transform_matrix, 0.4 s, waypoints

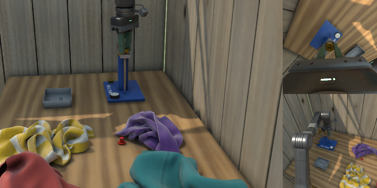R 717 115 193, 0 0 -100, -70 -72 0, 27. Base. Camera 549 -1298 575, 15 92 -37, 99 -16 2
matrix: 0.717 -0.697 0.001 0.717 -0.697 -0.717 -0.002 0.115 0.002 0.001 -1.000 0.193; gripper: 0.027
base: 0.000 0.000 0.000

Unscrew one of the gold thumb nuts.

matrix: 0.754 -0.657 -0.002 0.717 -0.657 -0.754 -0.003 0.114 0.001 0.004 -1.000 0.193; gripper: 0.042
